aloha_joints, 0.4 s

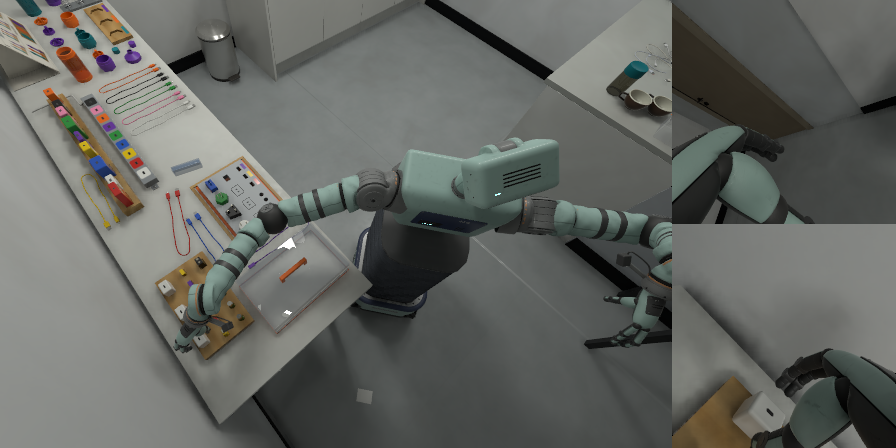R joints 38 72 -2 65 73 -82 51, 565 -644 73, 0 0 -100, 79 -62 0, 48, tips 12 9 104, 20 68 105, 5 69 105. L joints -12 93 73 128 140 -118 79, 351 370 306, 0 0 -100, -100 0 0, 81, tips 13 10 103, 18 -89 104, 3 -90 105. Torso joints 165. Base. Camera 591 -296 1019, -44 -3 -90, -18 98 6
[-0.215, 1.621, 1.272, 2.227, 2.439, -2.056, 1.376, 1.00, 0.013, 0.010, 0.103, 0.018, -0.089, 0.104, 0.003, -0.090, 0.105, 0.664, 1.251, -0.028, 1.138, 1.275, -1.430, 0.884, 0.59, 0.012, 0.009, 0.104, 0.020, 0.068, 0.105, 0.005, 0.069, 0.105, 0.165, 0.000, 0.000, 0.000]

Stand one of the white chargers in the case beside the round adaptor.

[-0.215, 1.620, 1.272, 2.227, 2.439, -2.056, 1.375, 1.00, 0.013, 0.010, 0.103, 0.018, -0.089, 0.104, 0.003, -0.090, 0.105, 0.644, 1.226, -0.035, 1.123, 1.246, -1.378, 0.857, 0.43, 0.012, 0.015, 0.104, 0.020, 0.062, 0.105, 0.005, 0.062, 0.105, 0.165, 0.000, 0.000, 0.000]
